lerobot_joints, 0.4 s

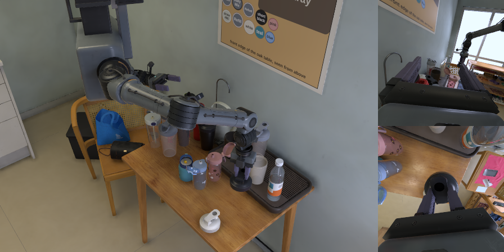R joints 98 55 -124 84 -63 7 -115, 506 -438 236, 1 -1 -100, 81 -59 1, 33. L joints -8 71 -67 131 44 24 -150, 310 146 352, 70 -69 18, -70 -71 1, 94. Torso joints 539. Base. Camera 87 -1533 1410, 14 77 -62, 98 -19 -2
{"right_j1.pos": 98.2, "right_j2.pos": 55.1, "right_j3.pos": -124.1, "right_j4.pos": 83.8, "right_j5.pos": -63.0, "right_j6.pos": 7.0, "right_j7.pos": -114.7, "right_grip.pos": 35, "left_j1.pos": -8.2, "left_j2.pos": 70.6, "left_j3.pos": -67.3, "left_j4.pos": 131.1, "left_j5.pos": 43.7, "left_j6.pos": 24.2, "left_j7.pos": -149.7, "left_grip.pos": 100, "t1.pos": 538.9, "forward.pos": 0.0, "left.pos": 0.0, "turn_left.pos": 0.0}

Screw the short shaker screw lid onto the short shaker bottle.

{"right_j1.pos": 100.6, "right_j2.pos": 46.0, "right_j3.pos": -122.4, "right_j4.pos": 88.5, "right_j5.pos": -65.2, "right_j6.pos": 7.7, "right_j7.pos": -118.2, "right_grip.pos": 25, "left_j1.pos": -8.2, "left_j2.pos": 70.5, "left_j3.pos": -67.3, "left_j4.pos": 131.0, "left_j5.pos": 43.6, "left_j6.pos": 24.2, "left_j7.pos": -149.6, "left_grip.pos": 100, "t1.pos": 539.8, "forward.pos": -0.2, "left.pos": 0.0, "turn_left.pos": 0.0}
